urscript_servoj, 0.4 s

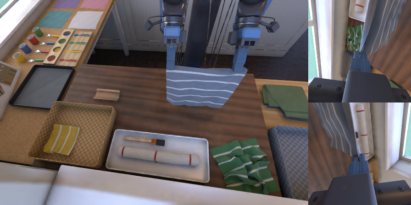R joints -8 8 140 -4 -108 -86, 509 -171 1125, 64 2 -77, 77 1 64, 3. L joints -29 12 133 -20 -108 -72, 506 59 1124, 65 1 -76, -76 -2 -65, 3. Torso joints 736. Base. Camera 895 -154 1540, -47 -12 -87, -13 99 -6
servoj([-0.1382, 0.1447, 2.4381, -0.0711, -1.8866, -1.4990]) # right
rq_move(248) # right
servoj([-0.5108, 0.2128, 2.3297, -0.3453, -1.8896, -1.2632]) # left
rq_move(248) # left
set_torso([0.736])
set_base([0.000, 0.000, 0.0000])

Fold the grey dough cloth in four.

servoj([-0.1370, 0.1449, 2.4351, -0.0780, -1.8848, -1.5015]) # right
rq_move(249) # right
servoj([-0.5102, 0.2124, 2.3269, -0.3527, -1.8893, -1.2635]) # left
rq_move(249) # left
set_base([0.000, 0.000, 0.0002])
